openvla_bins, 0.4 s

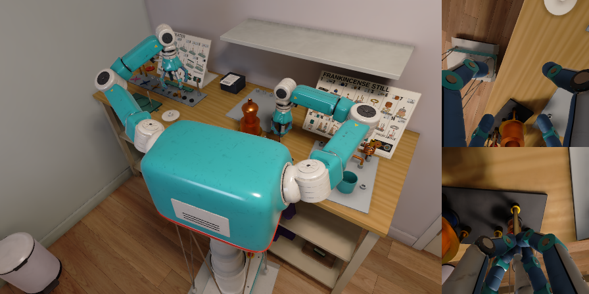R 258 -61 1168, 7 74 67, -4 67 -74, 4, tips 0 -6 123, 9 0 123, 0 11 124, -8 0 123. L -201 -287 1206, 7 71 70, -51 -58 64, 80, tips 0 47 123, 47 0 123, 0 -46 123, -47 0 123. Base. Camera 1798, -8 -71 -70

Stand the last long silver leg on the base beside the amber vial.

129 133 134 128 128 128 0 128 128 128 129 128 129 128 128 128 128 128 128 128 128 128 128 128 128 162 128 128 128 128 128 128 128 128 128 128 128 128 128 128 128
